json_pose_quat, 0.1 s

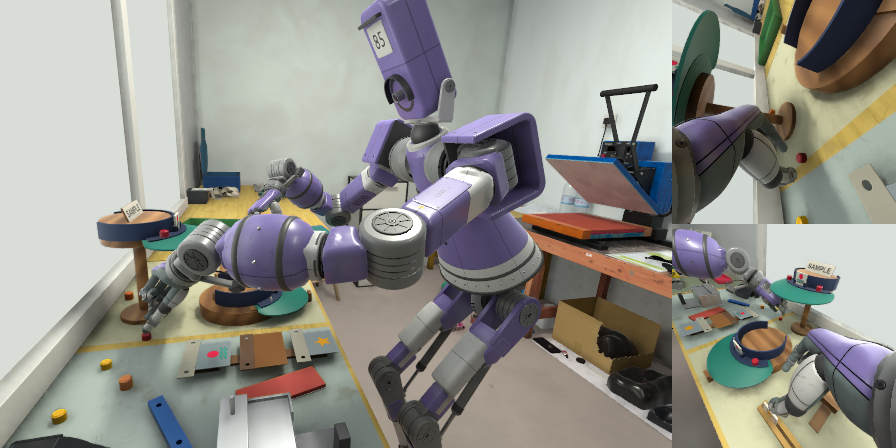R 454 -158 116, -19 38 -91, 89 45 0, 28, tips 15 17 124, 15 76 125, 6 43 74, -10 40 66. L 713 100 43, 57 4 -82, -12 99 -3, 15, tips 15 -26 124, 15 -68 125, 7 -43 74, -10 -40 66. Base. Camera 572 756 379, -30 -92 -24, -95 30 4
{"right": {"position": [0.454, -0.158, 0.116], "rotation": [0.185, -0.510, -0.832, -0.114], "gripper": 0.028, "thumb": [0.015, 0.017, 0.124], "index": [0.015, 0.076, 0.125], "middle": [0.006, 0.043, 0.074], "ring": [-0.010, 0.040, 0.066]}, "left": {"position": [0.713, 0.100, 0.043], "rotation": [0.302, -0.065, 0.951, 0.002], "gripper": 0.015, "thumb": [0.015, -0.026, 0.124], "index": [0.015, -0.068, 0.125], "middle": [0.007, -0.043, 0.074], "ring": [-0.010, -0.040, 0.066]}, "base": [0.000, 0.000, 0.000]}

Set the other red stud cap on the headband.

{"right": {"position": [0.455, -0.158, 0.116], "index": [0.015, 0.077, 0.125], "middle": [0.007, 0.043, 0.073]}, "left": {"position": [0.718, 0.096, 0.030]}}
